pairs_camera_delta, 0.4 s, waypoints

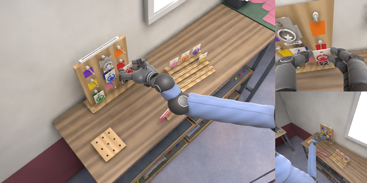R -42 -109 1110, -55 -30 78, 82 -39 42, 50, tips 0 -37 176, 15 37 178, -15 35 178. Base. Camera 1069, -5 -55 -83

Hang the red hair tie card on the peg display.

position x=-15 y=-13 z=+11 grip=-14 thumb thumb_x=+0 thumb_y=+3 thumb_z=-1 index index_x=+0 index_y=-4 index_z=-1 middle middle_x=+0 middle_y=+0 middle_z=+0 | base forward=+0 left=+0 turn_left=+0.0
